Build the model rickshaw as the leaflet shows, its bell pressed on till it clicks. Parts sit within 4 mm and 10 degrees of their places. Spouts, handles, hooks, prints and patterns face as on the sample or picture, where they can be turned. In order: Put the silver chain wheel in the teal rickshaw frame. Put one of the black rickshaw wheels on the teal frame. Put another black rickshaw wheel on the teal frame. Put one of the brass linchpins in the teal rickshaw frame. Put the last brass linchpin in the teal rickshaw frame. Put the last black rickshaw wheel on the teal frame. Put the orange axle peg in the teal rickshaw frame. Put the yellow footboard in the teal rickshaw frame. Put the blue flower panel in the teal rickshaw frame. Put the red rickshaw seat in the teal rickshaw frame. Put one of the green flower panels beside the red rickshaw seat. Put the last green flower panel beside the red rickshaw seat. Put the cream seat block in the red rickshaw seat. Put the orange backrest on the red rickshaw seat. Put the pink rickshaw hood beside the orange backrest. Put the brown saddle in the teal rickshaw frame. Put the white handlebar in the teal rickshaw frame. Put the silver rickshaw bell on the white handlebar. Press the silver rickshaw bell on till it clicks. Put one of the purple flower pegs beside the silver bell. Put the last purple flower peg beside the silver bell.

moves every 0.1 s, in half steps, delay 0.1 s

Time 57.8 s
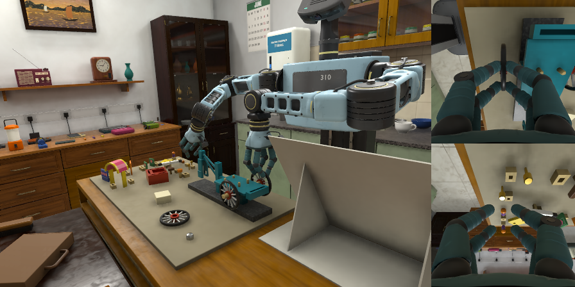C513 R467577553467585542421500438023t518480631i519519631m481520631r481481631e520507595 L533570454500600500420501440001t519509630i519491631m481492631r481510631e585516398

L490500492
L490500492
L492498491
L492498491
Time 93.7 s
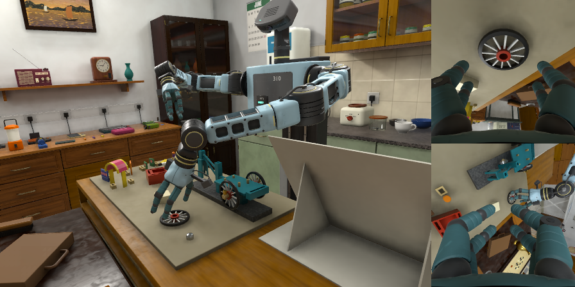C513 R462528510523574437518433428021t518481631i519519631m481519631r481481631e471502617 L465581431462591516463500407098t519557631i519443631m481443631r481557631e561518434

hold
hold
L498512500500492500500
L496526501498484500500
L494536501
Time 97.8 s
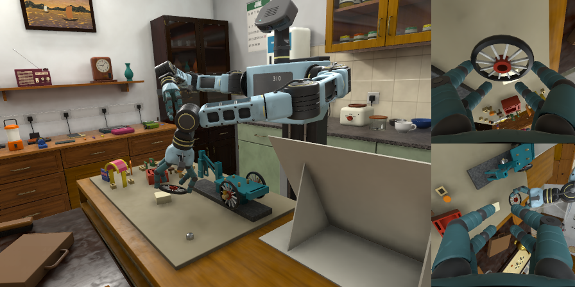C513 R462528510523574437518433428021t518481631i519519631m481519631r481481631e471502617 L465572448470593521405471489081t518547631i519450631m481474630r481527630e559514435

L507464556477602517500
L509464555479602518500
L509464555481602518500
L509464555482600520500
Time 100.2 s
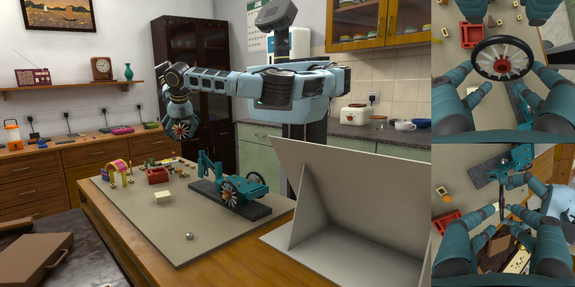C513 R462528510523574437518433428021t518481631i519519631m481519631r481481631e471502617 L468543493492591541595494531081t518547631i519450631m481474630r481527630e545506449

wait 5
L504498499
hold
hold
R504512491500498500500
R508526480e491498484
R511534473e488498480
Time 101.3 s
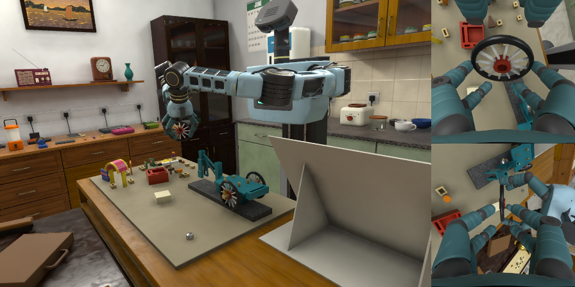C513 R462528510523574437518433428021t518481631i519519631m481519631r481481631e470502617 L468543493492591541595494531081t518547631i519450631m481474630r481527630e545506449

R513534471e488500482
R511526475e491498485
R511520484
R508510490
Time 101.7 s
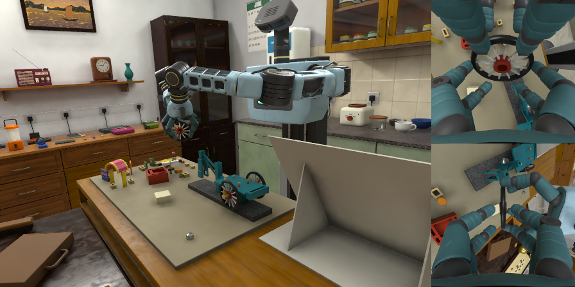C513 R463533505524574437518433428021t518481631i519519631m481519631r481481631e469501614 L468543493492591541595494531081t518547631i519450631m481474630r481527630e545506449

hold
hold
Rt500505500i500495500m500495500r500505500
hold
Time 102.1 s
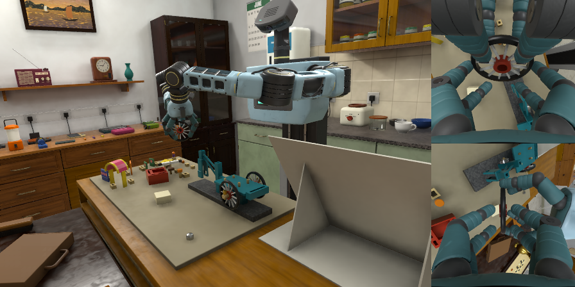C513 R464535504523574437519433428021t518481631i519519631m481519631r481481631e468501613 L468543493492591541595494531081t518547631i519450631m481474630r481527630e545506449

Rt500505500i500495500m500495500r500505500
Rt500505500i500495500m500495500r500505500
Rt500505500i500495500m500495500r500505500
Rt500505500i500495500m500495500r500505500
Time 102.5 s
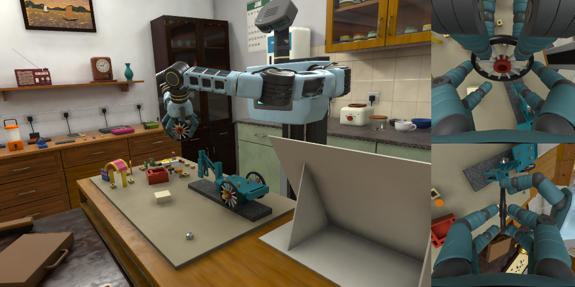C513 R464535504523574437519433428010t518487631i519514631m481514631r481486631e468501613 L468543493492591541595494531081t518547631i519450631m481474630r481527630e545506449

Rt500505500i500495500m500495500r500505500
Rt500501500i500499500m500499500r500501500
Rt500506497i500490495m500490495r500509496
Rt500512494i500481490m500481490r500518491
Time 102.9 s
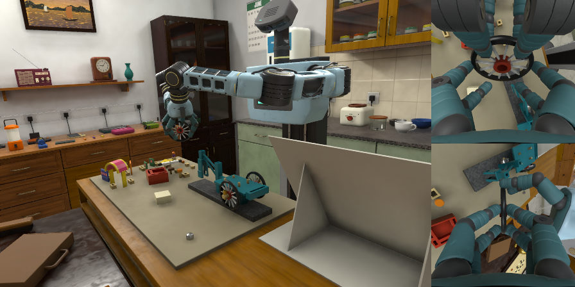C513 R464535504523574437519433428005t518490632i519511632m481511632r481490632e468501613 L468543493492591541595494531081t518547631i519450631m481474630r481527630e545506449

Rt500516491i500475486m500476486r500523487
Ri500477487m500477487
hold
Ri500477487
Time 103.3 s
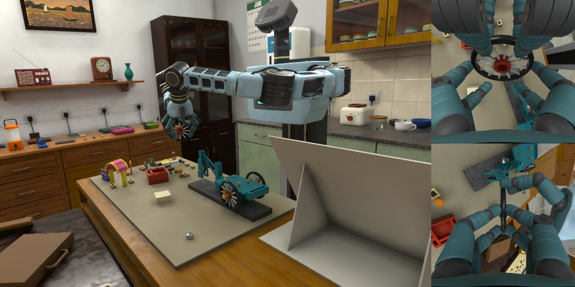C513 R464535504523574437519433428002t518492630i519510631m481509631r481491631e468501613 L468543493492591541595494531081t518547631i519450631m481474630r481527630e545506449

Rt500514493
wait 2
Lt500494500i500509500
Lt499500500i500501500
Lt500502500i500498500m500498500r500502500
Lt500504500i500496500m500495500r500505500
Lt500510500i500490500m500483500r500517500
Lt500514500i500486500m500470501r500528501
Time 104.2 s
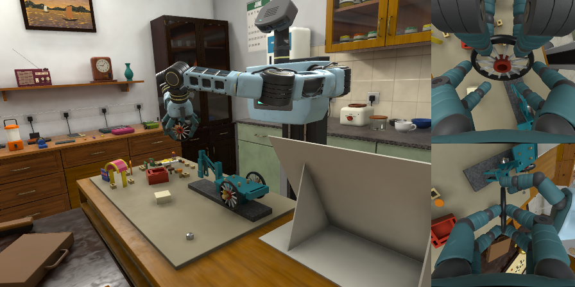C513 R464535504523574437519433428002t518492630i519509631m481509631r481491631e468501613 L468543493492591541595494531087t518551631i519447631m481472630r481530630e545506449

Lt500508500i500492500r500525501
Lt501500500i500500501
Lt500496500i500506500
hold
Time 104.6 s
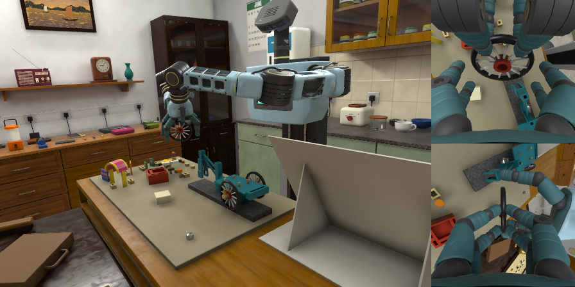C513 R464535504523574437519433428002t518492630i519509631m481509631r481491631e468501613 L468543493492591541595494531105t519559631i519438631m481445632r481556632e545506449

Lt500499500
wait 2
R500498510499502496500 L506478491
R498500519500506490500 L508462480500498500500t500495500i500506500m500504499r500496499
R500518520502516477500 L508464468501486494500
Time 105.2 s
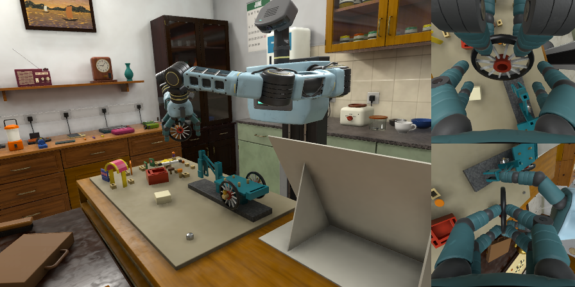C513 R464535504524574437518433428002t518492630i519509631m481509631r481491631e468501614 L468542493492591541595494531098t519557631i519443631m481443631r481557632e545505449

R503540516503524463500 L509480462499472486500t500495500m500504500r500496500
R508562509504532450500 L506504458500456478500t500495500i500506500m500506500r500495500
R509576504507536442500 L506520456501442473500t500495500i500506500m500506500r500494500
R511586502509540433500 L506536456502430467500t500495500i500506500
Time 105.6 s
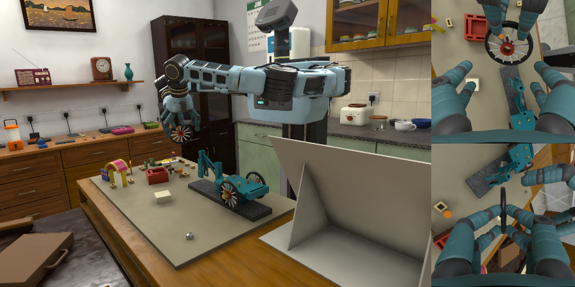C513 R464540507529570434498432427002t518492630i519509631m481509631r481491631e470503616 L469538487493591540590489543087t519552631i519449631m481448631r481552631e546503447

R511590502512542428500 L505544454501422465500t500495500i500506500m500506500r500495500
R513594502515542424500 L505552452500412461500t500495500i500506500m500506500r500495500
R513596502517540423500 L504556450498406460500t500495500i500506500m500506500r500495500
R513594502518536425500 L504560448498400458500t500495500i500505500m500506500r500495500
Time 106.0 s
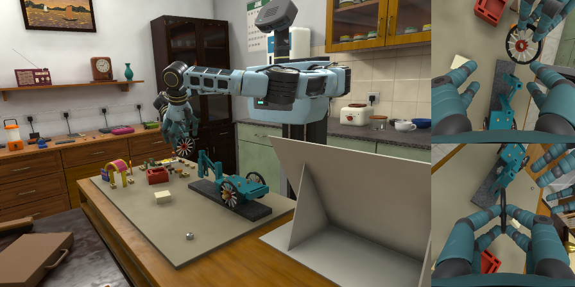C513 R466554507539560431457445428002t518492630i519509631m481509631r481491631e470507616 L469545480494592538561473574073t519545631i519456631m481455631r481546631e548505445

R512588500519532429500 L504562448498398458500t500495500i500505500m500506500r500495500
R516580497520528435500 L504560450498400460500t500495500i500505500m500505500r500495500
R517568493517522442500 L505556452499406464500t500495500i500505500m500505500r500495500
R523550483514516456500 L504550456498414468500t500495500i500505500m500505500r500495500
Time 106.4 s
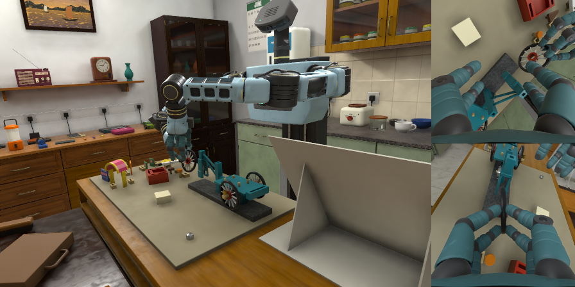C513 R467568507549549428428477435002t518492630i519509631m481509631r481491631e468512612 L469555471496594535505466594062t519539631i519461631m481461631r481541631e548507445

R524532477510512469500 L505546462496422470500t500495500i500505500m500505500r500495500
R520516480 L504540467497432474500t500495500i500505500m500505500r500495500
L505534473498442478500t500495500i500505500m500505500r500495500
L504522481497460486500t500495500i500505500m500505500r500495500
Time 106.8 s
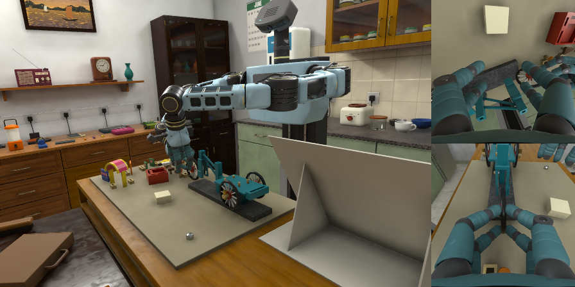C513 R470575504553543427420497440002t518492630i519509631m481509631r481491631e466516608 L470563465498595532458470585050t519533631i519467631m481466631r481535631e548510446

Lt500495500i500505500m500505500r500495500
R504498499500500500500 Lt500495500i500505500m500505500r500495500
Lt500495500i500505500m500505500r500495500
Lt500495500i500505500m500505500r500495500
